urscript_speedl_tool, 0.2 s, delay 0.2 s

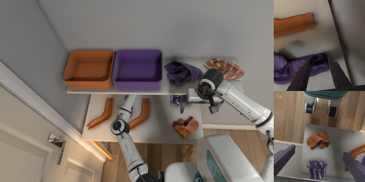R 213 809 363, 0 100 0, -100 0 6, 128. L -156 1134 629, -37 93 6, 14 -1 99, 45. Base. Camera 1923, -7 86 51, 100 8 0

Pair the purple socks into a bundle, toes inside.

speedl(in_tool([0.000, 0.000, 0.000, 0.00, 0.00, 0.00]), a=5) # right
rq_move(0) # right
speedl(in_tool([-0.004, 0.009, 0.019, 0.10, -0.24, -0.05]), a=5) # left
rq_move(165) # left
set_base([0.000, 0.000, 0.00])
